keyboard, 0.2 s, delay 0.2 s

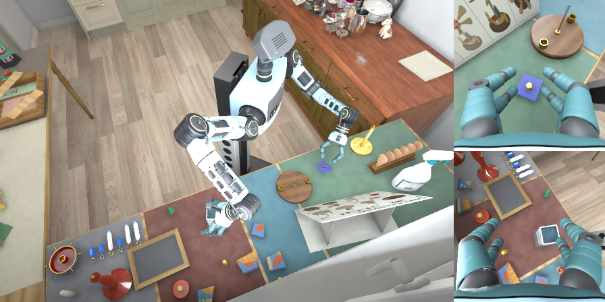R -129 972 325, -64 77 9, 13 -1 99, 92, tips 19 -54 131, 19 54 131, -19 54 131, -19 -54 131. L 425 1142 677, -37 71 -61, -86 0 51, 40, tips 19 28 131, 19 -28 131, -19 -28 131, -19 28 131. Base. Camera 1233, -6 84 54, 100 7 0

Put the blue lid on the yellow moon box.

L> a4 f17 s6 x21 thumb 0 -2 0 index 0 2 0 middle 0 2 0 ring 0 -2 0
